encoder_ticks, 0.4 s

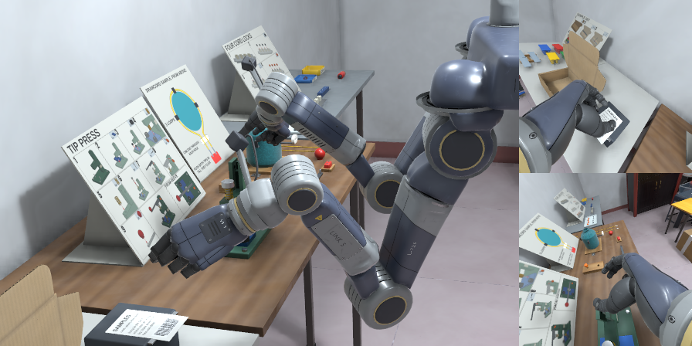R joints -28 49 2 83 -61 -110 120, 589 -166 217, 73 -16 -66, -31 -95 -11, 53, tips 15 12 124, 24 81 125, 6 79 125, -10 40 66, -21 39 59. L joints 13 28 31 120 12 -88 41, 491 413 211, 72 -33 -62, -42 -91 0, 19, tips 15 -23 125, 15 -71 125, 6 -44 74, -10 -40 66, -22 -39 60. Torso joints 534. Base. Camera -61 1361 714, 36 -87 -33, -93 -36 -6
1730,2604,2075,2987,1354,802,3413,53,15,12,124,24,81,125,6,79,125,-10,40,66,-21,39,59,2196,2364,2405,3408,2182,1043,2513,19,15,-23,125,15,-71,125,6,-44,74,-10,-40,66,-22,-39,60,534,0,0,2048

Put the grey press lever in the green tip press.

1713,2714,2267,2870,1234,786,3422,45,15,18,124,24,75,125,6,76,125,-10,40,65,-21,39,59,2196,2363,2405,3408,2183,1044,2513,19,15,-23,125,15,-70,125,6,-44,74,-10,-41,66,-21,-39,60,535,0,0,2048
